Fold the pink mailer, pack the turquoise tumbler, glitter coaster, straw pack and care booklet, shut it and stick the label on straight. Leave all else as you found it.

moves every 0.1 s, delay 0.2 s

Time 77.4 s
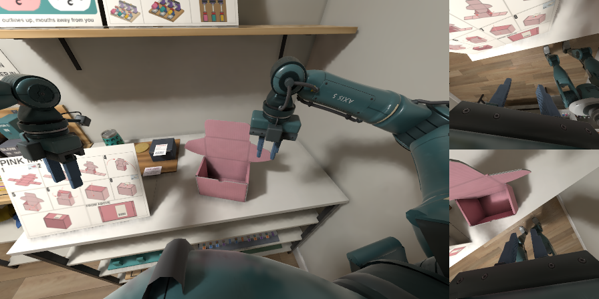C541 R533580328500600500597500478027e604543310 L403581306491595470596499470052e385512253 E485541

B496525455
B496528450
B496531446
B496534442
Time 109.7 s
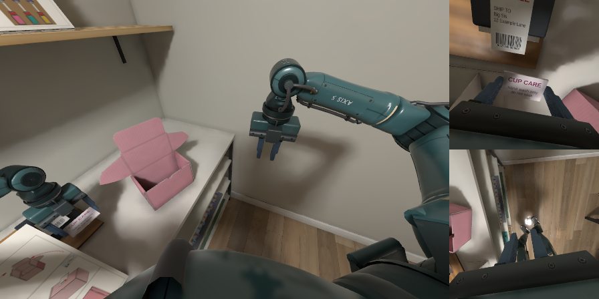C541 R533581328500600500597500478027e604544310 L383627304506600497543500590084e371544237 E485541

L528461517502514503500e505483515
L535472524501513503500e510486529
L541487529500509502500
L542499532
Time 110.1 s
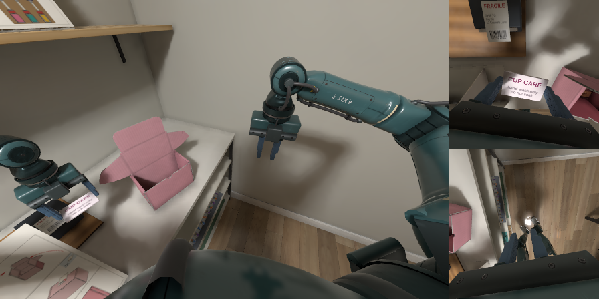C541 R533580328500600500597500478027e604543310 L393608308502600500560499580084e372537238 E485541

L542506534
L542508534
L543509534e528501541
L542509535
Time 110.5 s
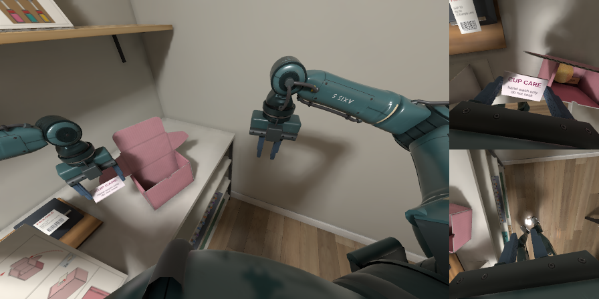C541 R533580328500600500597500478027e604543310 L410605321500600499566501575084e379535255 E485541

L539508537
L536508539
L528509544
L519511545
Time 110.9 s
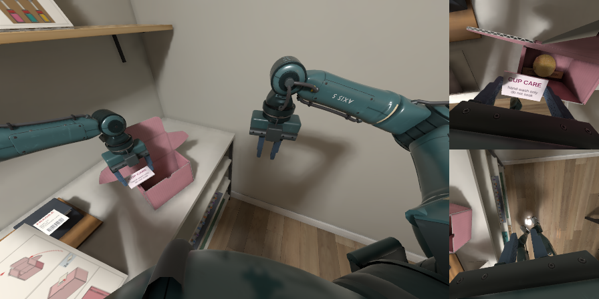C541 R533580328500600500597500478027e604543310 L427609336500600499566501575084e393537273 E485541

L507519529
L499529509502501500500e509514505
L494535498e500514500
L494535497
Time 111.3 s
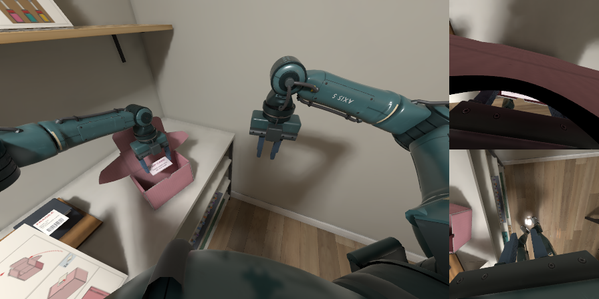C541 R533580328500600500597500478027e604543310 L436614352500600499566501575084e409544285 E485541

L495536498
L496536498
L497536497
L497534498
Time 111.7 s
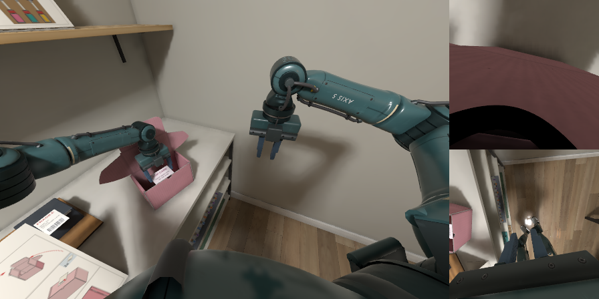C541 R533580328500600500597500478027e604543310 L434629352500600500567500574084e410551285 E485541

L498528498
L499520499
L500510500
L500504500500500500512
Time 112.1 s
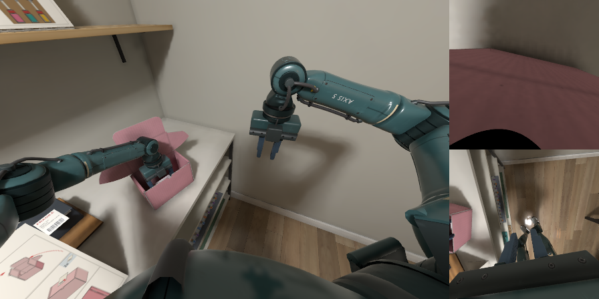C541 R533580328500600500597500478027e604543310 L433643351500600500567500574084e413559285 E485541

hold
hold
hold
hold
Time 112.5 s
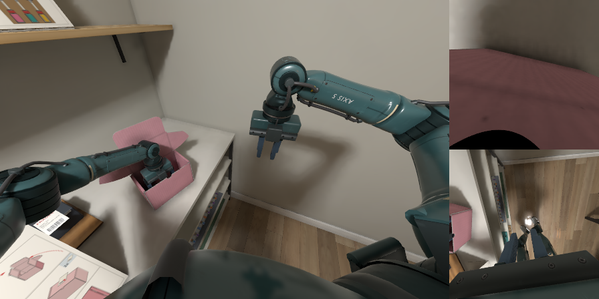C541 R533580328500600500597500478027e604543310 L433646351500600500567500574096e414561285 E485541

hold
hold
hold
hold
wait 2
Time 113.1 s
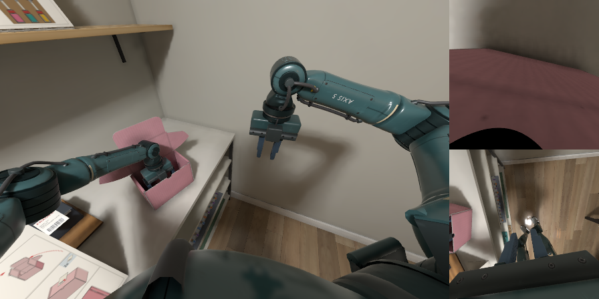C541 R533580328500600500597500478027e604543310 L433646351500600500567500574096e414561285 E485541

hold
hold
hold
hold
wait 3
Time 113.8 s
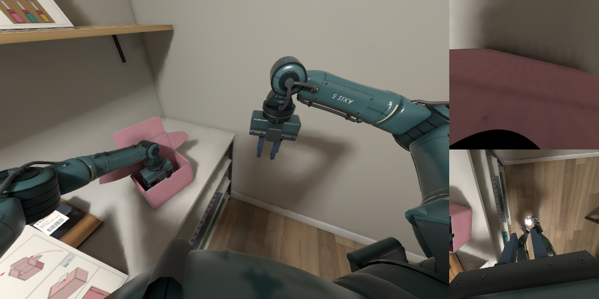C541 R533580328500600500597500478027e604543310 L433646351500600500567500574096e414561285 E485541

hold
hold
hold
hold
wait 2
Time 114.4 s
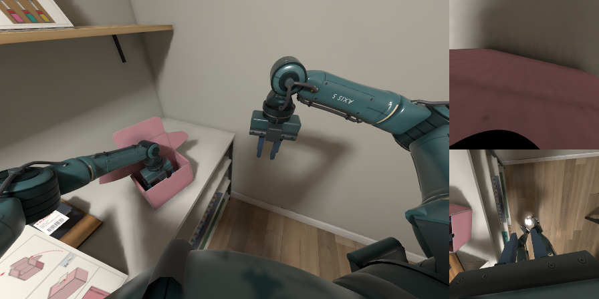C541 R533580328500600500597500478027e604543310 L433646351500600500567500574096e414561285 E485541

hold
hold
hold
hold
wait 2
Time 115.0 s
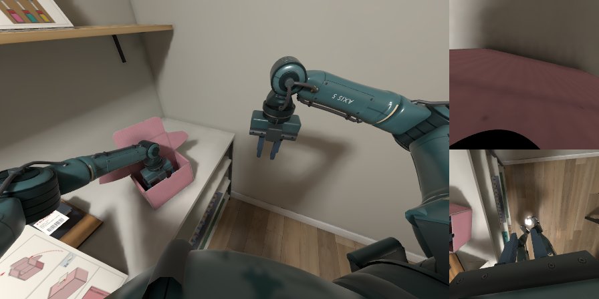C541 R533580328500600500597500478027e604543310 L433646351500600500567500574096e414561285 E485541

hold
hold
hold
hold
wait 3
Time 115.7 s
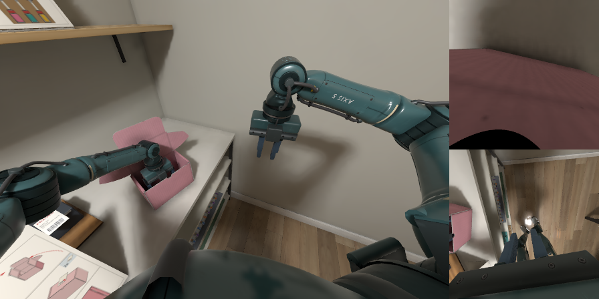C541 R533580328500600500597500478027e604543310 L433646351500600500567500574096e414561285 E485541

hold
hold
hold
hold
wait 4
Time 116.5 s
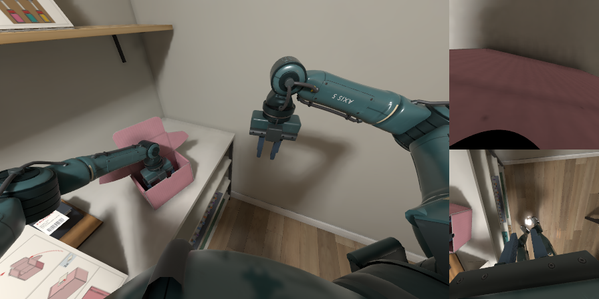C541 R533580328500600500597500478027e604543310 L433646351500600500567500574096e414561285 E485541

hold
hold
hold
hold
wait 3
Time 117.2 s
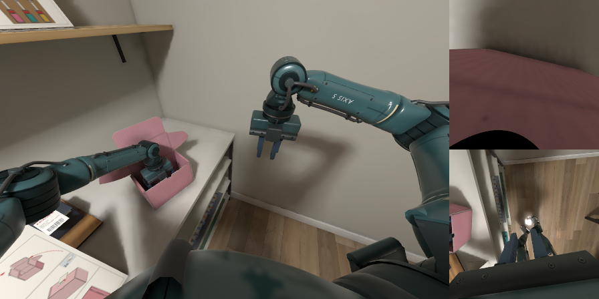C541 R533580328500600500597500478027e604543310 L433646351500600500567500574096e414561285 E485541

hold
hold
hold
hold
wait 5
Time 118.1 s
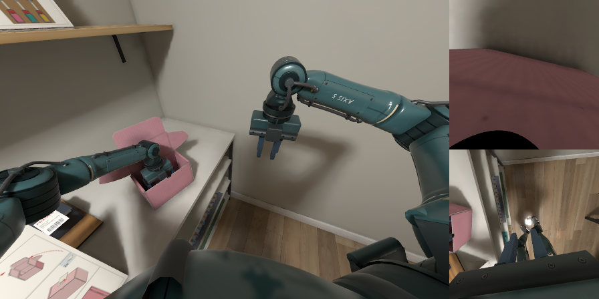C541 R533580328500600500597500478027e604543310 L433646351500600500567500574096e414561285 E485541

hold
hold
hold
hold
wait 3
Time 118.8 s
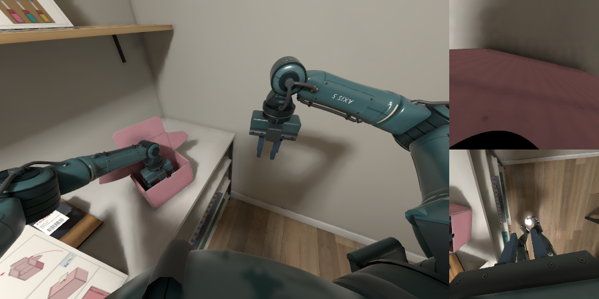C541 R533580328500600500597500478027e604543310 L433646351500600500567500574096e414561285 E485541

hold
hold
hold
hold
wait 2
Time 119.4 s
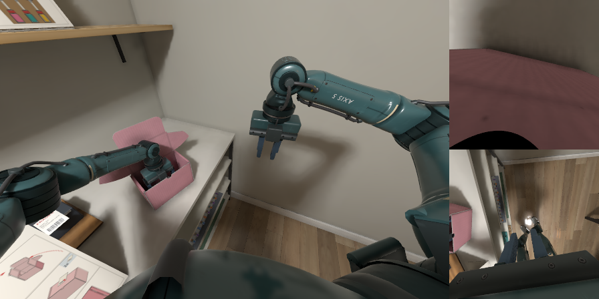C541 R533580328500600500597500478027e604543310 L433646351500600500567500574096e414561285 E485541

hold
L500497500
L501479501e494483501
L503459502
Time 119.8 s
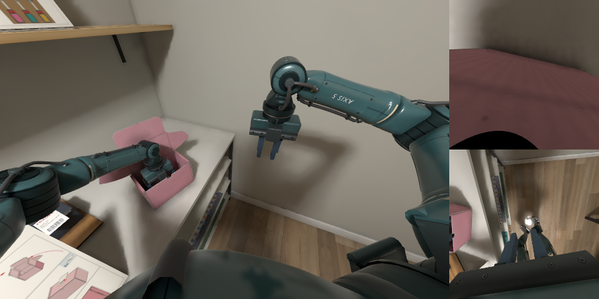C541 R533580328500600500597500478027e604543310 L433646351500600500567500574096e414561285 E485541

L504449503
L504449502
L501449497500498501500
Re501500500 L496450489501497503500e482467490
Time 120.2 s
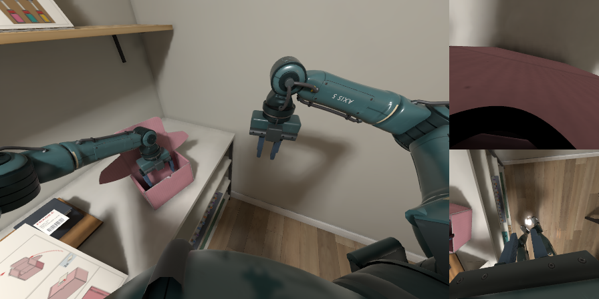C541 R533580328500600500597500478027e604543310 L434629352500600501567500574096e410552285 E485541

L485458478502497503500e471469481
L474468469502497503500e464473472
L466477464502497503500
L464482462501497503500
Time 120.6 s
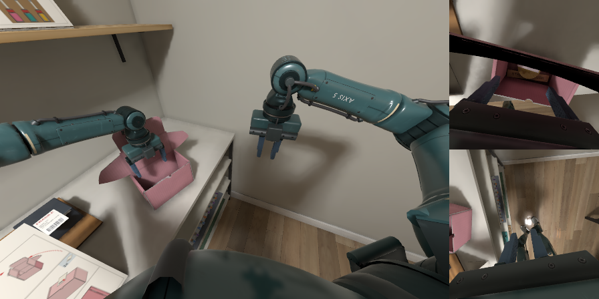C541 R533579328499600500597500478027e604543310 L430610345496600503564500577096e401539280 E485541

L463484462501497503500
L462485462501497503514
L461487462502497504500e473492457
L460488463502497504500e476494455
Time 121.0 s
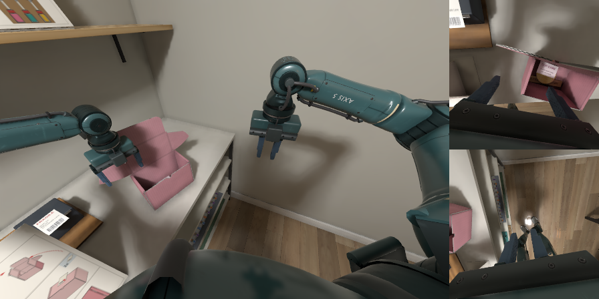C541 R533580328500600500597500478027e604543310 L416602330491599506561500579096e386532265 E485541

L459490464501497503500e478499453
L457492465501497503500e481503452
L457495466502497503500e485506453
L456497468502497503500e488509453
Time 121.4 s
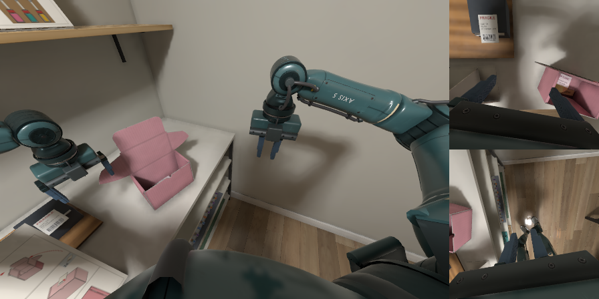C541 R533580328499600500597500478027e604543310 L399597314486599509557501582110e375530245 E485541

L454499469502497504500e491512454
L453502470501497504500e495511458
L453504471501497503500
L453505472502497503500
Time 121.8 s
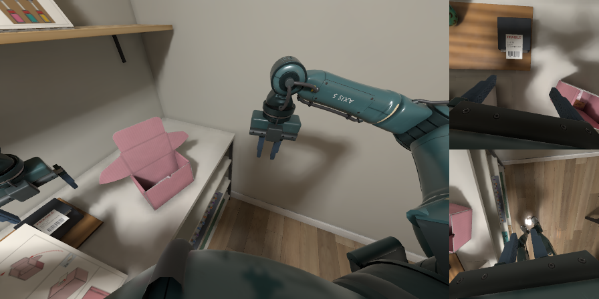C541 R533580328500600500597500478027e604543310 L380596300481598511554501584110e370534225 E485541

L452506472502497504500
L452508472502497504500
L452507473502497504500
L452507473502497504500
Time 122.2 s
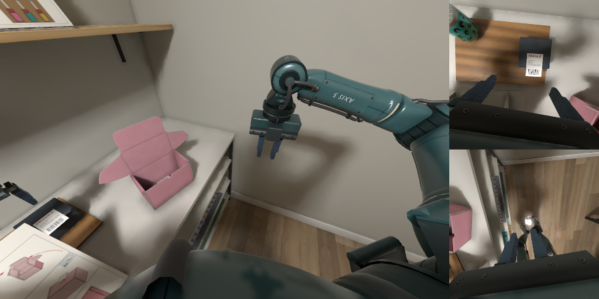C541 R533579328500600500597500478027e604543310 L360598288476596513550501587110e370540208 E485541

L453507473502497503500
L452507472502497503500
L453507473502498503500
L453508472
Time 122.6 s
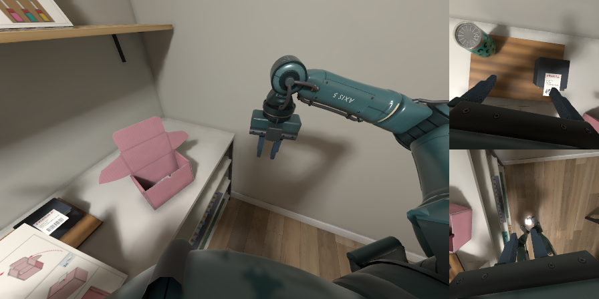C541 R533579328500600500597500478027e604543310 L340601276471595515546500589110e372545196 E485541

L453508472
L454507472
L454507472
L456508472
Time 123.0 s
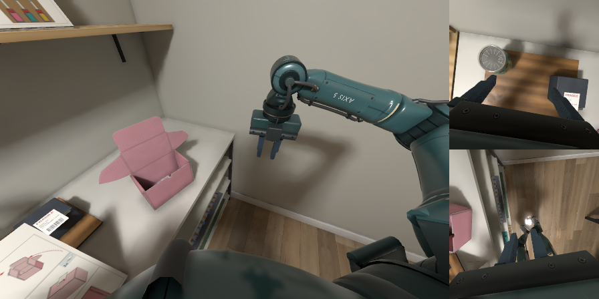C541 R533579328500600500597500478027e604543310 L320605264470594516545500589110e374546191 E485541

L465509476
L476508482
L488504490
hold
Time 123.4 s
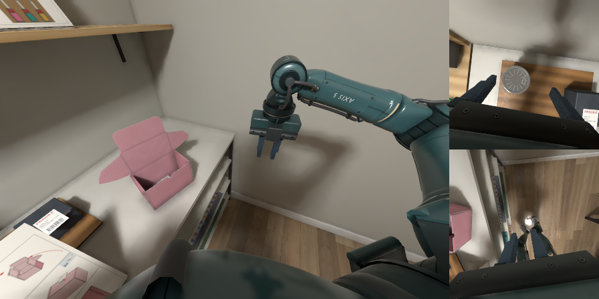C541 R533579328500600500597500478027e604543310 L304608254470594516545499589110e373545193 E485541

L500500500
hold
hold
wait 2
L500511499
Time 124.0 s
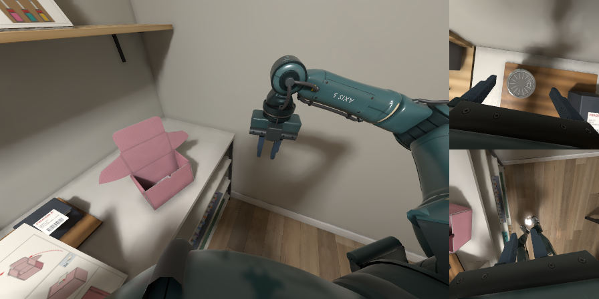C541 R533579328500600500597500478027e604543310 L301609252469594516545500589110e373545193 E485541

L499522499
L498527499
L499526500
L500521500
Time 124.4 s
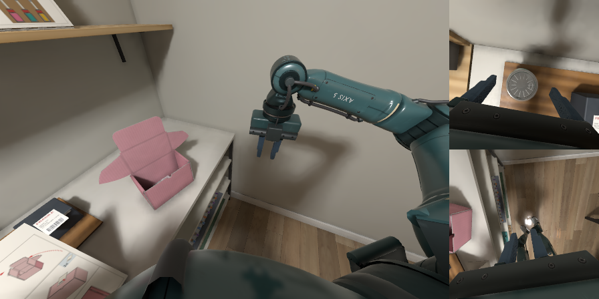C541 R533579328500600500597500478027e604543310 L301615251469594516545500589110e373545194 E485541

L501515500
L501508500
hold
hold
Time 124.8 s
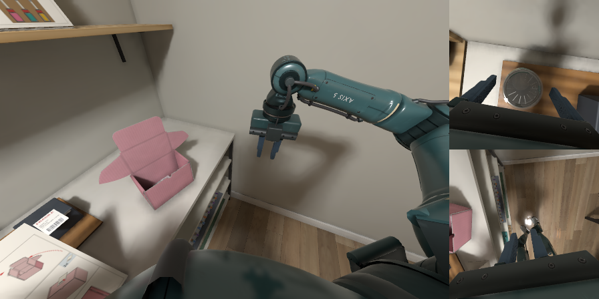C541 R533579328500600500597500478027e604543310 L301622252469594516545500589110e372545198 E485541

L500499500500499500460
L499499500500499500460
L500500500500500500460
L500500500500501500460
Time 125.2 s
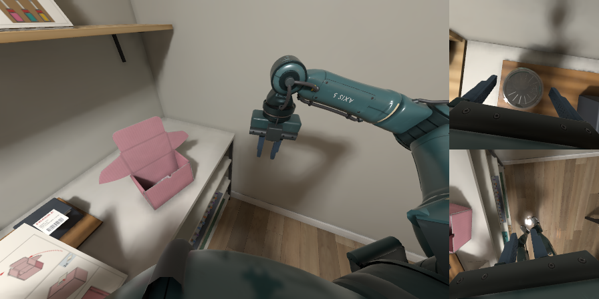C541 R533579328500600500597500478027e604543310 L301623251469594515544500590103e372545198 E485541

L500500499500500500460
hold
hold
hold
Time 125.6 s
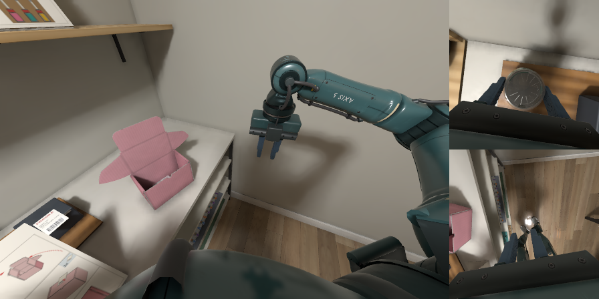C541 R533579328500600500597500478027e604543310 L301623251469594516544500590074e372545198 E485541

hold
L500496500
L500490501
L500480501
L500475501
L500481501
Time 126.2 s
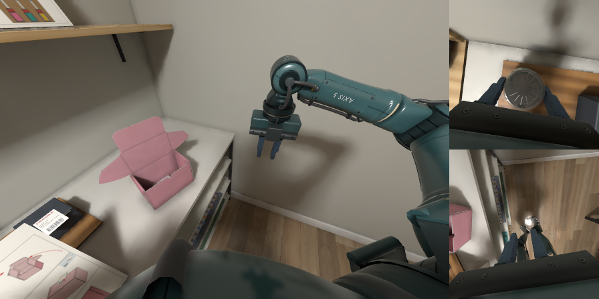C541 R533579328500600500597500478027e604543310 L301621251469594515544500590074e372545197 E485541

L500492500
hold
hold
L520492511
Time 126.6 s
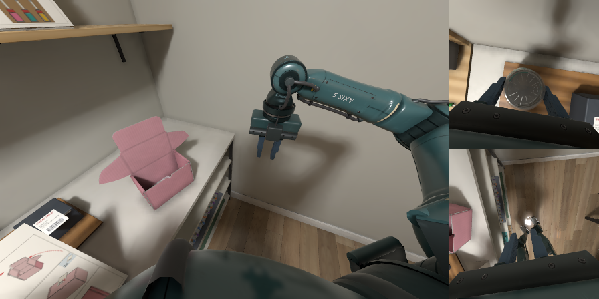C541 R533579328500600500597500478027e604543310 L301614251469594515544500590074e372545195 E485541

L539484521499501500500
L547479527499505500500
L547480526497509500500e504503492
L546482527496513500500e500503500
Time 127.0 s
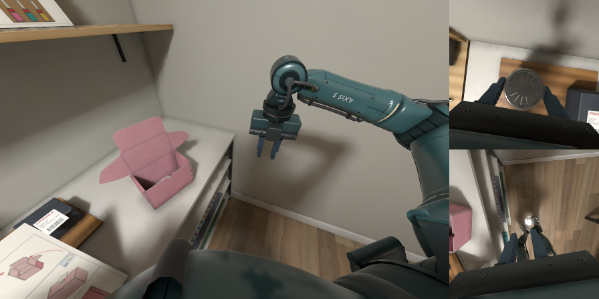C541 R533579328500600500597500478027e604543310 L309611256469594515545501589074e374545192 E485541

L546482529495516500500
L546483530494518500500
L546483531494518500500
L545484532494518499500
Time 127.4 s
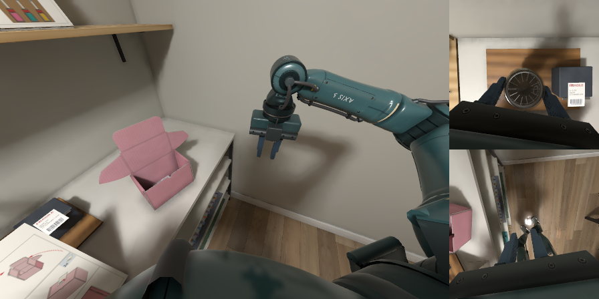C541 R533579328500600500597500478027e604543310 L328604267471595515560505580074e374546191 E485541

L544484533495518499500
L544484532495518500500
L544484532494518500500
L544484532494518500500
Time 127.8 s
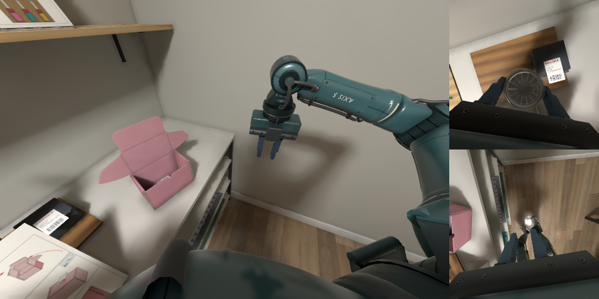C541 R533579328500600500597500478027e604543310 L347597280475596514578511561074e371543199 E485541

L543485532494517500500e497488536
L544485531495517500500e499486538
L545485529495517501500e502483540
L547487527494518501500
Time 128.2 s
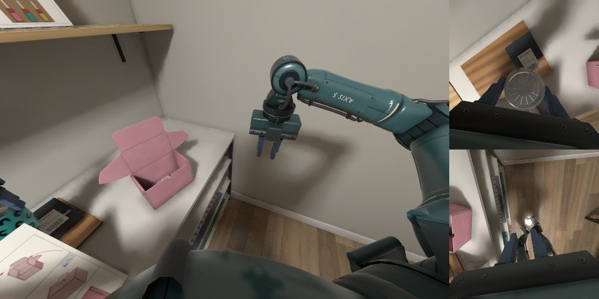C541 R533579328500600500597500478027e604543310 L365590294478597511591516538074e369539213 E485541

L548487526494518500500
L549489524494517500500
L550490522495517500500
L551490521495518500500
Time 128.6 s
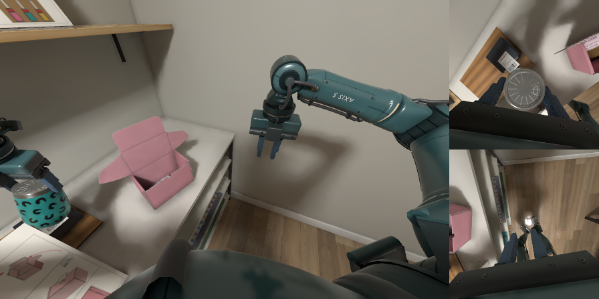C541 R533579328500600500597500478027e604543310 L385585306480598509598519511074e371533231 E485541

L551490521494518500500e519488543
L550492523494517500500e523487544
L549494526495517500500e527490544
L545499530495518500500e530494543
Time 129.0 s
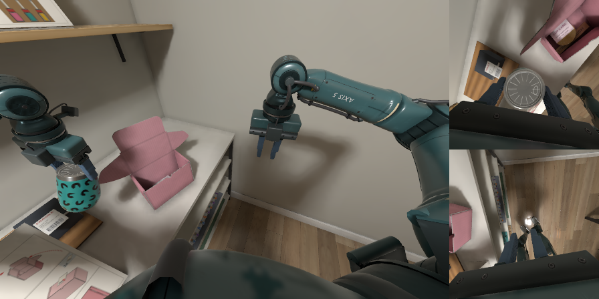C541 R533579328500600500597500478027e604543310 L406581315482598505597519484074e377528249 E485541

L541503534495518500500e535498544
L535509539494517500500e538503543
L531513544495517501500e541506540
L526516546495518501500
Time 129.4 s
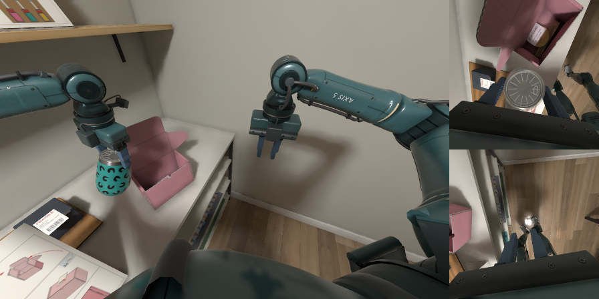C541 R533579328500600500597500478027e604543310 L425580328482598502590517459074e390525267 E485541

L522517543495517500500
L512517527497510500500
L502515511
L496509501
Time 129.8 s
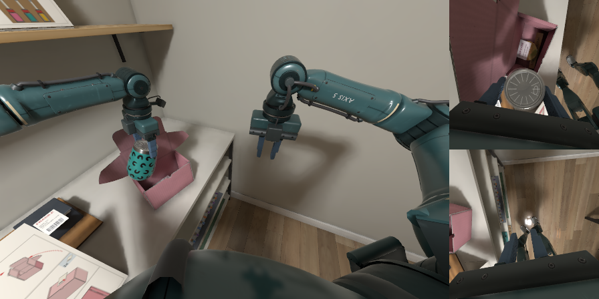C541 R533579328500600500597500478027e604543310 L437587346482598497576512436074e408530283 E485541

L497502499501500500500
hold
hold
hold
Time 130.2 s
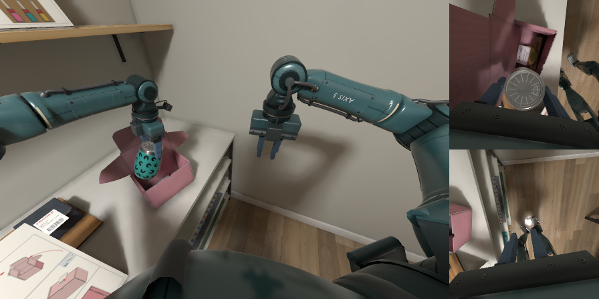C541 R533579328500600500597500478027e604543310 L437591349482598498574512434074e410532285 E485541

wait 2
L497514500
L495528501
L494537501
L495535501e501514502
